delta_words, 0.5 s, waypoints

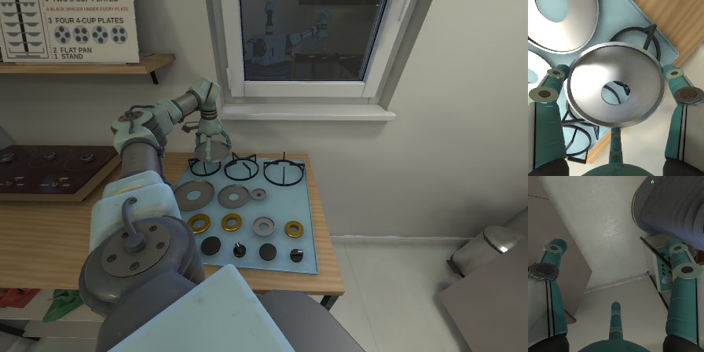R 451 255 -127, 0 100 0, -64 0 77, 142, tips 0 -82 147, 71 41 147, -71 41 147. L -218 438 691, -11 99 6, -87 -12 47, 137, tips 0 77 148, 67 -39 148, -66 -38 148. Base. Head 50 40. Camera 559, 0 65 76, 100 0 0

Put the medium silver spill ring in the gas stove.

R right 2 down 1 near 1 tipaway 0 L right 2 up 1 near 1 tipaway 0 close 14t500473504i464521504m535521504 B474519495
